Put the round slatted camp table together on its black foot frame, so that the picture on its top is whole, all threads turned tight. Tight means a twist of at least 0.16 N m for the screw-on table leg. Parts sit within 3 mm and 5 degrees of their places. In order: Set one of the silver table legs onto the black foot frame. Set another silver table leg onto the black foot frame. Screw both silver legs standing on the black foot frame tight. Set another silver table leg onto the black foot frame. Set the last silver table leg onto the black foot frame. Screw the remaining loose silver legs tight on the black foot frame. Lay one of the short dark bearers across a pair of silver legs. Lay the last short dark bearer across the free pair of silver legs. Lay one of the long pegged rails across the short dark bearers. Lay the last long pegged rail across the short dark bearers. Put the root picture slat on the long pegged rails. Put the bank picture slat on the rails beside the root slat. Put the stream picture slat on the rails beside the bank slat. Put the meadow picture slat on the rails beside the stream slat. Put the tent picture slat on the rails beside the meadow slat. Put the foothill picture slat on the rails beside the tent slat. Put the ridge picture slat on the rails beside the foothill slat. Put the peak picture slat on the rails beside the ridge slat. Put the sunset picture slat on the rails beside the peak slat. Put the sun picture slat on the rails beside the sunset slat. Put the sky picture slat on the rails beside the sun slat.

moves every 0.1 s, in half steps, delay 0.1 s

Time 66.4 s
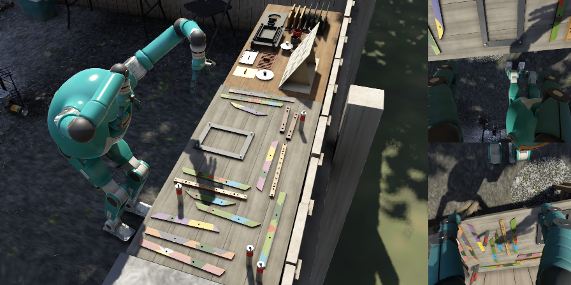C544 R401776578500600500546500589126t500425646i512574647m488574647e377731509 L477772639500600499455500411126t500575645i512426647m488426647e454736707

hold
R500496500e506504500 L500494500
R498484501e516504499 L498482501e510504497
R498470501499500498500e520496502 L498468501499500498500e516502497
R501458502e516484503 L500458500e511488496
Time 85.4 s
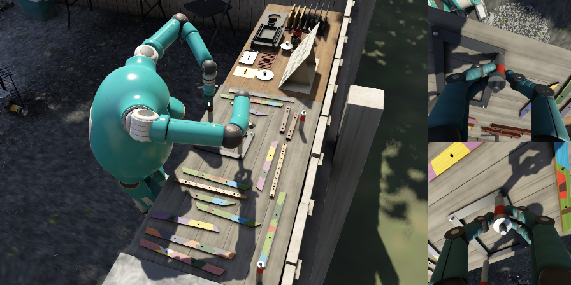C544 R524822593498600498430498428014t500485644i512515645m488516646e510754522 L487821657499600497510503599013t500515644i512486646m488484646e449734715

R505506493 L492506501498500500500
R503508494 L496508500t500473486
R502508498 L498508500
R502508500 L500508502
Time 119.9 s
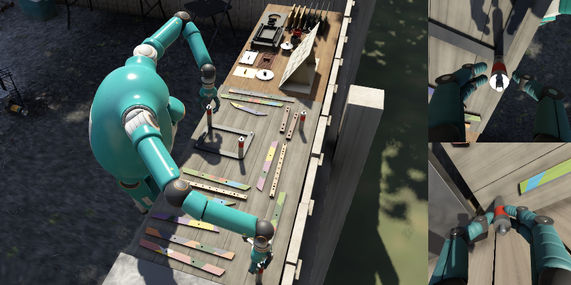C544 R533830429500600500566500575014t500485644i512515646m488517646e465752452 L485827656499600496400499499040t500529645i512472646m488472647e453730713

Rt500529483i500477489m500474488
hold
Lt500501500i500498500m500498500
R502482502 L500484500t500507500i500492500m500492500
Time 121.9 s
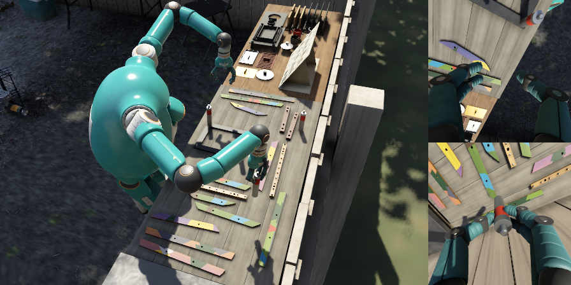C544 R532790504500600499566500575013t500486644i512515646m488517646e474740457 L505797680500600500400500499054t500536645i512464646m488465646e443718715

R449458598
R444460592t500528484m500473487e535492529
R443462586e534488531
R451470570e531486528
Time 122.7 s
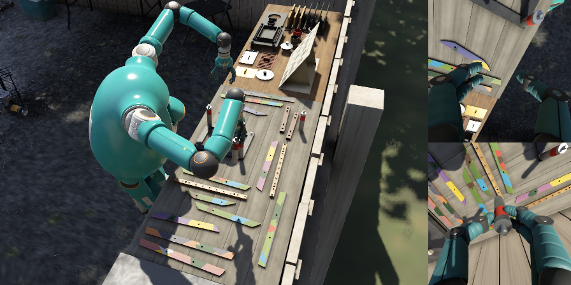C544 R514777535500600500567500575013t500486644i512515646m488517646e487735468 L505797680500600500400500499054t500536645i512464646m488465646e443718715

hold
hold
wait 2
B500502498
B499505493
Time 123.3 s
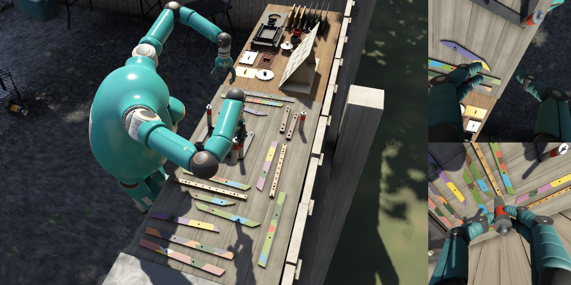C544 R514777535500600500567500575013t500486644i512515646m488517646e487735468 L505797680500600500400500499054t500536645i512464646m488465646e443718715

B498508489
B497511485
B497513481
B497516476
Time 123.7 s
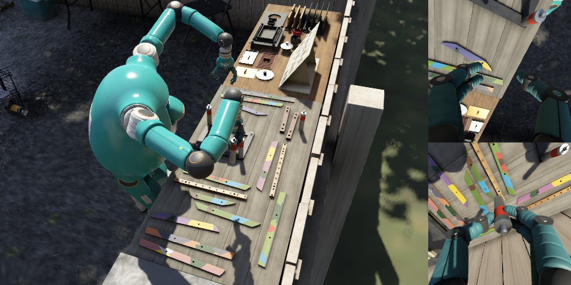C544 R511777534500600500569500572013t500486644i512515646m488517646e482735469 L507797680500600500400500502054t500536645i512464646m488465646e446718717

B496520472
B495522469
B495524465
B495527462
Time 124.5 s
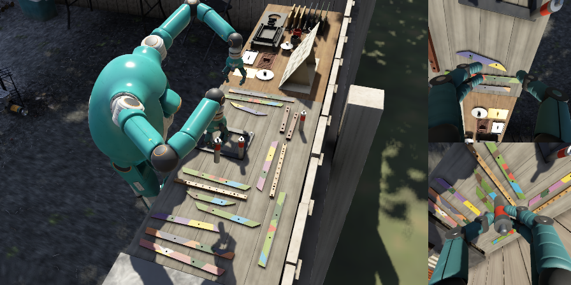C544 R494777535500600500583500557013t500486644i512515646m488517646e451735477 L520797679500600500403500523054t500536645i512464646m488465646e468718727

L500500502 B493535449
Rt500527485m500473486 B493537447
B493538447
B493539446
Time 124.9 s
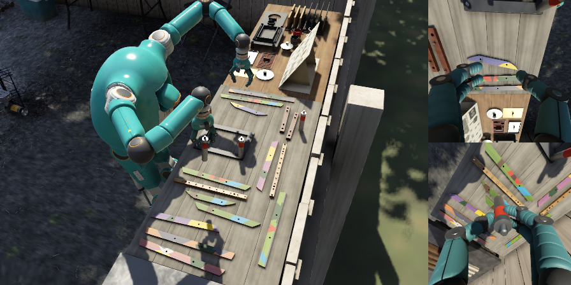C544 R481777539500600500590500543013t500485644i512515646m488517646e430735488 L529797676500600500407500538054t500536645i512464646m488465646e485718732

B493539445
B493539444
B493539444
B493538446
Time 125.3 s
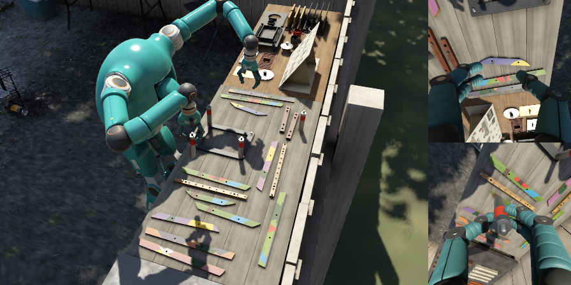C544 R468777545500600500596500527013t500485644i512514646m488516646e409735503 L539797672500600500415500553054t500536645i512464646m488465646e505718735

B493538446
B494538447
B494537448
B493535449
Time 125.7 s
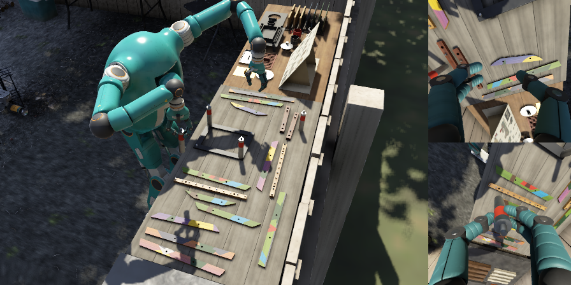C544 R456777552500600500599500510013t500485644i512514646m488516646e391735521 L547797666500600500425500567054t500536645i512464646m488465646e525718733

B493533452
B494532455
B495530457
B495528460
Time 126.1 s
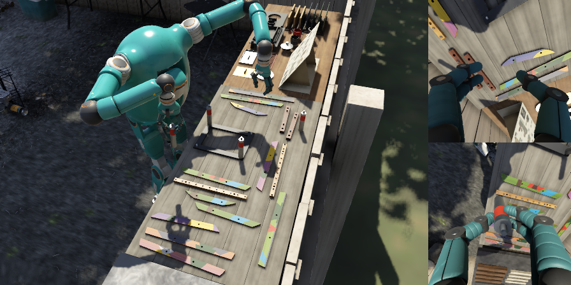C544 R446777561500600500600500495013t500485644i512514646m488516646e378735540 L554797660500600500436500577054t500536645i512464646m488465646e542718730

B495526463
B495524467
B495521470
B496518474
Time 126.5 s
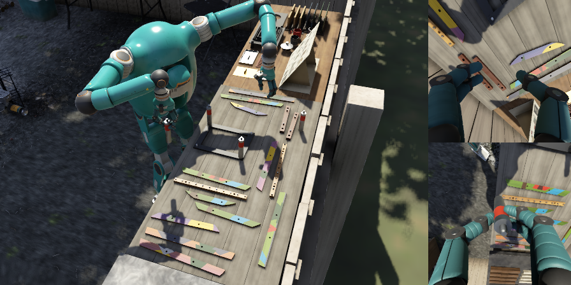C544 R441777568500600500599500484013t500485644i512514646m488516646e370735555 L559797654500600500446500584054t500536645i512464646m488465646e555718725

B497515478
B497513482
B498510486
B499507490
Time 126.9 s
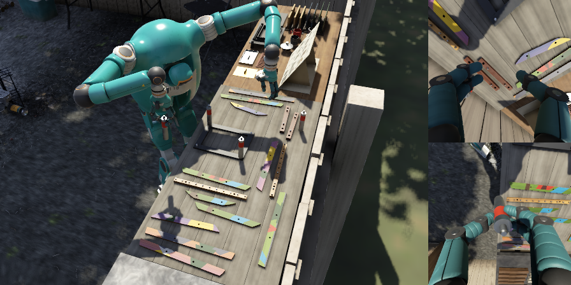C544 R437777573500600500597500477013t500485644i512514646m488516646e365735565 L561797650500600500452500588054t500536645i512464646m488465646e562718721

B499503495
hold
hold
hold
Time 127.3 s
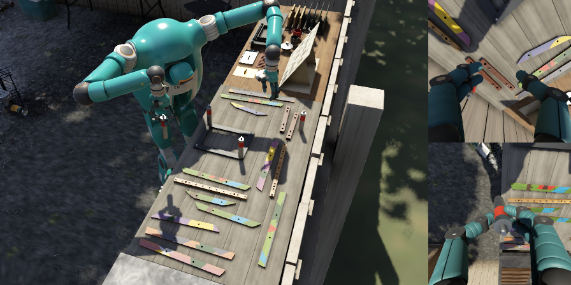C544 R436777575500600500597500475013t500485644i512514646m488516646e364735568 L562797649500600500453500588054t500536645i512464646m488465646e564718720

hold
L516506499500486500500
L529510496500468500500
Rt500527486i500477490m500472486 L534512497500448500500
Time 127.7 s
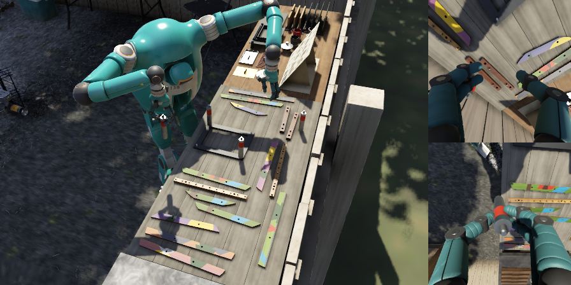C544 R436777575500600500597500475013t500485644i512514646m488516646e364735568 L563798649500600500449500586054t500536645i512464646m488465646e564718720

L535512495500430500500
L538512494500418500500
L539512496501416498500e501500488
L538512494501416498500
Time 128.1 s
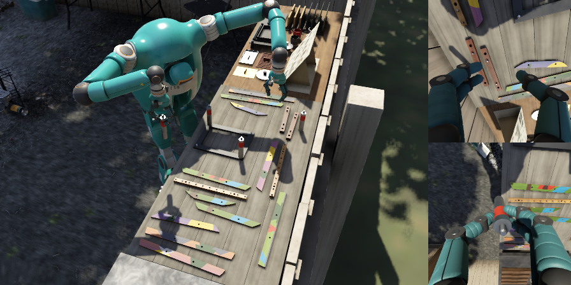C544 R436777575500600500597500475013t500485644i512514646m488516646e364735568 L571800648499600500414499551054t500536645i512464646m488465646e564720719

L539512493498416499500
L538516497500416500500
L538512494501416498500
L538512494501416498500e501500481
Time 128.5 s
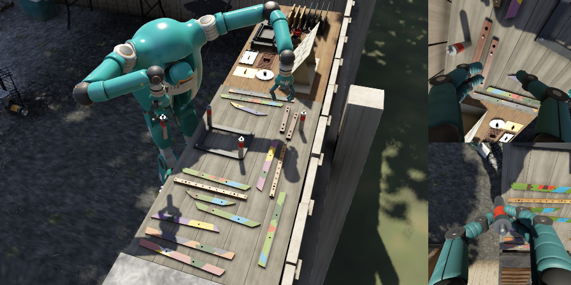C544 R436777574500600500597500475013t500485644i512514646m488516646e364735568 L579803647499600500401499489054t500536645i512464646m488465646e565721716

L538512494500416500500
L538512494500416500500
L539512496501416498500
L539514496501416498500
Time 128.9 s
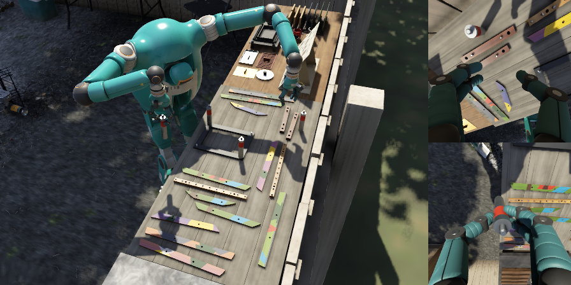C544 R436777574500600500597500475013t500485644i512514646m488516646e364735568 L588806646499600500427499432054t500536645i512464646m488465646e565722712

L538514494500416500500
L538512494498416499500
L539514496501416498500e499508477
L539514496501416498500e499506470
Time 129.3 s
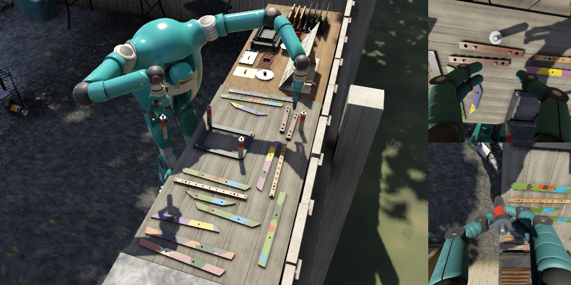C544 R436777574500600500597500475013t500485644i512514646m488516646e364735568 L596809645500600500483500401054t500536645i512464646m488465646e566725707

L538512494501416498500
L537512496500420500500
L534512497500428500500
L532512495500448500500
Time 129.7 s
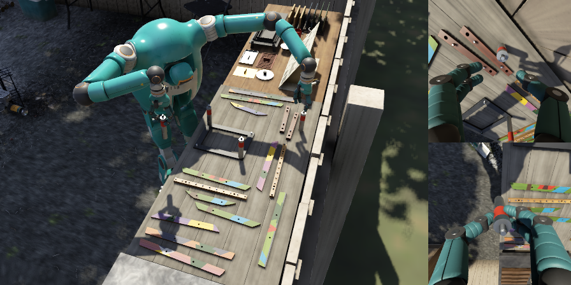C544 R436777574500600500597500475013t500485644i512514646m488516646e364735568 L605812644500600500545500411054t500536645i512464646m488465646e566727701

L529510496501470498500
L518506498501488498500
hold
L500500500498500499500
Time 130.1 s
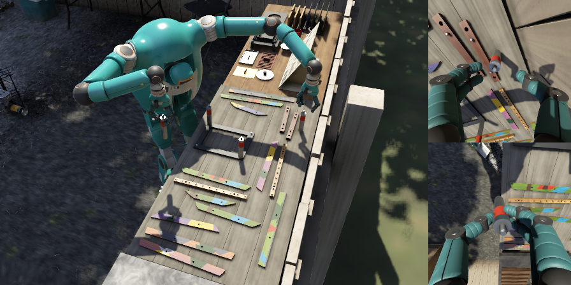C544 R436777574500600500597500475013t500485644i512514646m488516646e364735568 L611814643500600500567500426054t500536645i512464646m488465646e565731696

hold
hold
L495510504t500496500i500504500m500504500
L489524505i500505500m500505500
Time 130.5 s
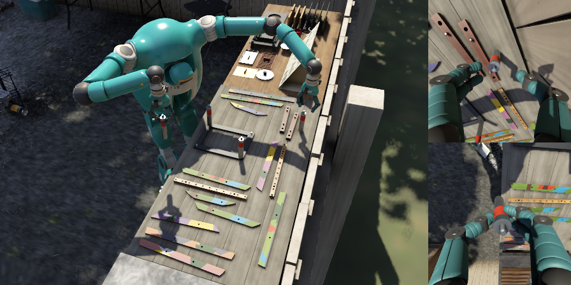C544 R436777575500600500597500475013t500485644i512514646m488516646e364735568 L611814643500600500567500426054t500536645i512464646m488465646e565731697

L489538505t500496500m500505500
L493546503t500496500i500505500m500505500
L497546501t500496500i500505500m500505500
L500540500t500499500i500501500m500501500
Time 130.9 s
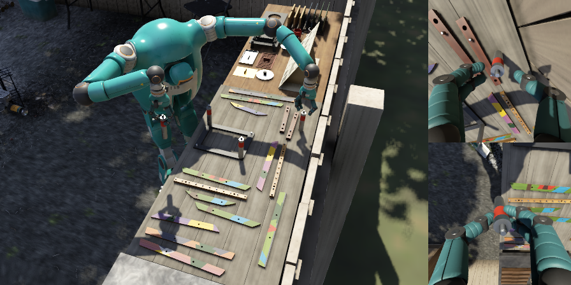C544 R436777575500600500597500475013t500485644i512514646m488516646e364735568 L609822644500600500567500426045t500532645i512469646m488470647e566734697

L500532500t500492499i500506499m500506499
L498524499t500498500i500502500m500501500
L500512500t500493499i500506499m500506499
Lt500502501i500499501m500499501
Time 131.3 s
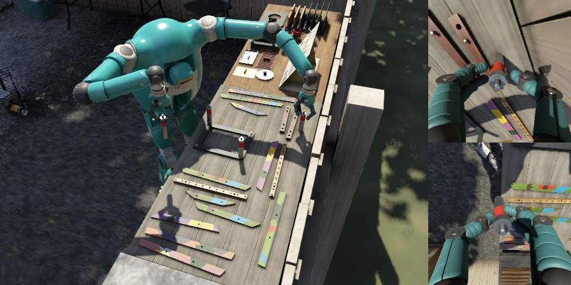C544 R436777575500600500597500475013t500485644i512514646m488516646e364735568 L609829644500600500567500426035t500526645i512474646m488474646e566738695

L500500500
hold
Lt500496500i500504500m500505500
Lt500488500i500513500m500513500
Lt500488500m500513500
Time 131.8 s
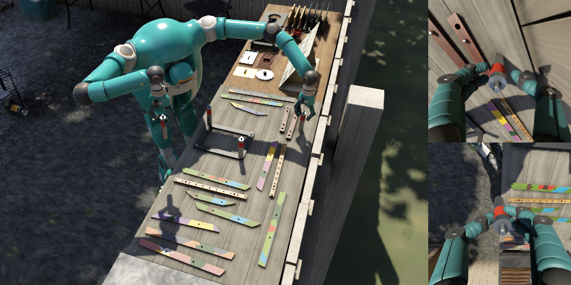C544 R436777575500600500597500475013t500485644i512514646m488516646e364735568 L609829644500600500567500426035t500527645i512474647m488475647e566739695

Lt500494500i500505500m500502499
Ri500478490m500472485 Lt500492497i500506498m500507497
Lt500482491i500513494m500515493
Lt500478489i500517492m500519492
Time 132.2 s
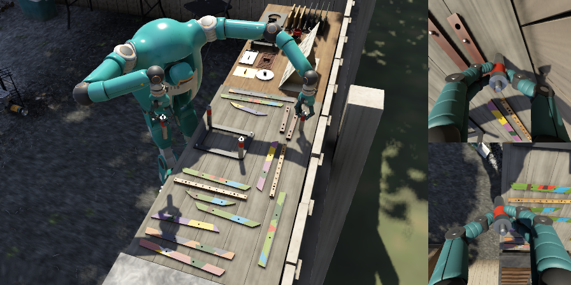C544 R436777575500600500597500475013t500485644i512514646m488516646e364735568 L609829644500600500567500426018t500518646i512483647m488483647e566739695

hold
Lt500479490i500517493m500519493
hold
hold
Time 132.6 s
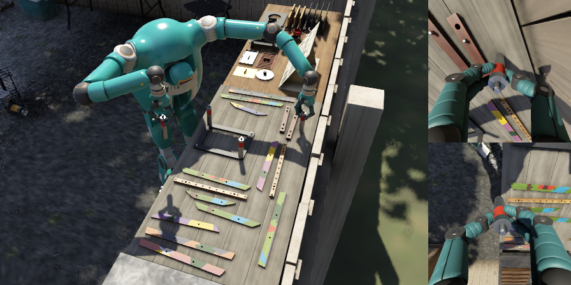C544 R436777575500600500597500475013t500485644i512514646m488516646e364735568 L609830644500600500567500426014t500516644i512485646m488484646e566739695

R509510511500488500500 L496472499
R517520521500474500500 L487448498502496501500
R520526528500454500500 L455446491500476500500e499444519
R520528531500434500500 L418458485500456500500t500477489i500518493m500520492
